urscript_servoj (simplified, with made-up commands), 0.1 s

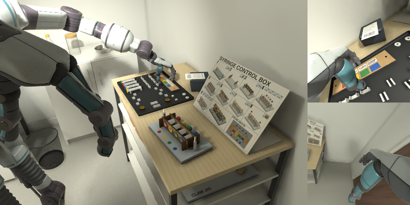R joints 76 68 -35 120 -109 96 -139, 591 -364 534, 0 0 -100, 100 0 0, 119, tips 21 -14 152, 30 130 154, 6 130 155. L joints 33 75 -48 79 47 -36 54, 601 752 26, 0 1 -100, -85 -53 -1, 62, tips 22 -16 154, 34 -99 155, 9 -99 154. Torso joints 556. Base. Camera 769 -581 729, -16 82 -54, 99 15 -7
right: servoj([1.3239, 1.1808, -0.6140, 2.0863, -1.9009, 1.6725, -2.4337])
right: rq_move(0)
right: set_thumb([0.021, -0.014, 0.152])
right: set_index([0.030, 0.130, 0.154])
right: set_middle([0.006, 0.130, 0.155])
left: servoj([0.5797, 1.3162, -0.8385, 1.3725, 0.8256, -0.6282, 0.9378])
left: rq_move(121)
left: set_thumb([0.022, -0.016, 0.154])
left: set_index([0.034, -0.099, 0.155])
left: set_middle([0.009, -0.099, 0.154])
set_torso([0.556])
set_base([0.000, 0.000, 0.0000])

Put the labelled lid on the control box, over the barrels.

right: servoj([1.3249, 1.1793, -0.6146, 2.0857, -1.9017, 1.6735, -2.4335])
left: servoj([0.5793, 1.3139, -0.8388, 1.3693, 0.8246, -0.6269, 0.9375])
left: rq_move(122)
left: set_thumb([0.022, -0.018, 0.153])
left: set_middle([0.009, -0.098, 0.154])
set_base([0.000, 0.000, -0.0001])
